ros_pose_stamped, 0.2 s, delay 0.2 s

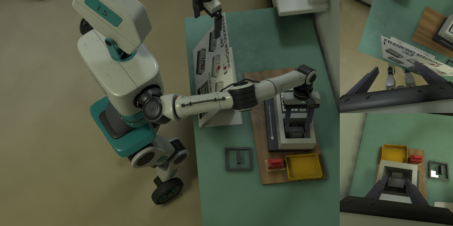R 500 -525 909, -24 -33 -91, -81 59 0, 68. L 441 -9 1110, 0 0 -100, 0 -100 0, 128. Base. Camera -160 -862 2385, 17 43 -89, 82 -56 -11
right_pose: {position: {x: 0.5002, y: -0.5251, z: 0.9089}, orientation: {x: 0.444, y: -0.872, z: 0.095, w: 0.183}}
right_gripper: {position: 0.0678}
left_pose: {position: {x: 0.4410, y: -0.0090, z: 1.1096}, orientation: {x: 1.000, y: 0.001, z: 0.000, w: 0.000}}
left_gripper: {position: 0.1280}
base: {forward: 0.0000, left: 0.0000, turn_left: 0.000}

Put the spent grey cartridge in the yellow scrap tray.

right_pose: {position: {x: 0.4963, y: -0.5299, z: 0.8957}, orientation: {x: 0.445, y: -0.872, z: 0.097, w: 0.181}}
left_pose: {position: {x: 0.4410, y: -0.0089, z: 1.1096}, orientation: {x: 1.000, y: 0.001, z: 0.000, w: 0.000}}
base: {forward: -0.0001, left: 0.0000, turn_left: 0.000}
